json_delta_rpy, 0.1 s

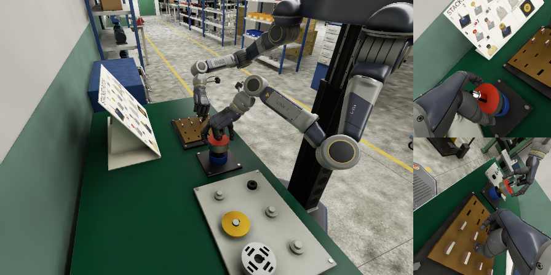R 454 -256 44, 24 0 -97, -1 100 0, 20, tips 15 22 124, 15 71 126, 6 44 74, -10 40 66, -21 39 60. L 478 20 103, 0 -2 -100, -97 22 0, 85, tips 15 3 125, 24 -97 126, 7 -98 126, -10 -42 57, -22 -41 52. Base. Camera 745 612 564, -28 -77 -58, -94 35 -1

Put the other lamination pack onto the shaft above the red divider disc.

{"left": {"position": {"x": -0.8, "y": 0.1, "z": 2.2}, "grip": 0.94, "ring": {"ring_x": 0.1, "ring_y": -0.3, "ring_z": 3.8}, "little": {"little_x": 0.9, "little_y": 1.1, "little_z": 3.7}}}
